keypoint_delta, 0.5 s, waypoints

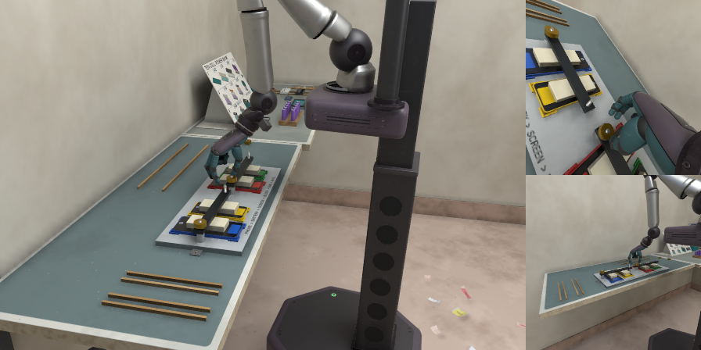R -98 506 1188, 0 100 0, -95 0 -31, 34, tips 1 25 122, 24 74 125, 6 75 125, -9 40 66, -21 39 60. Base. Camera 573, 0 39 92, 100 -1 0

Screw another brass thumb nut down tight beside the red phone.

R463501476510500503491500496t516491502m500499500r500500500l500500500 B499500501
